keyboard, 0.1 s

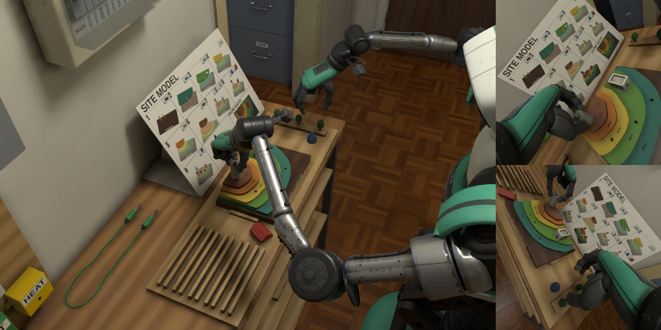R 152 838 1077, 1 100 1, -100 1 -9, 48, tips 15 15 124, 24 78 125, 7 78 126, -10 40 66, -21 39 59. L -64 846 865, -2 100 -1, 57 1 -82, 20, tips 15 -29 124, 24 -64 125, 6 -66 125, -10 -41 61, -21 -40 55. Base. Camera 973, -3 70 71, 100 4 0

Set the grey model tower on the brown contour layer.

L> f2 x15
